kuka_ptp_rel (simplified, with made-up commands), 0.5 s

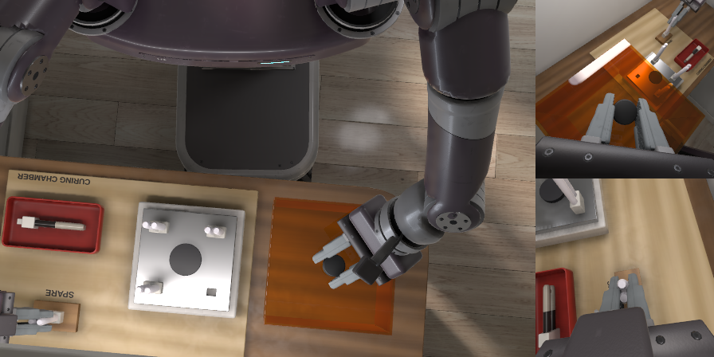R joints 28 77 5 52 -144 -66 46, 546 -310 105, 5 58 -81, 100 -8 0, 12. L joints 15 12 14 120 67 41 53, 447 150 338, 36 -53 -76, -83 -56 -1, 29. Torso joints 906. Base. Camera 433 64 1288, -11 0 -99, -1 100 0

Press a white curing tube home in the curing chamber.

R: PTP_REL {A1 -0.49, A2 -10.71, A3 1.26, A4 8.17, A5 -0.11, A6 -0.81, A7 1.12}
R: GRIP(0.2)
L: PTP_REL {A1 0.06, A2 -0.04, A3 0.01, A4 0.04, A5 0.01, A6 0.03, A7 -0.06}
L: GRIP(0.0)
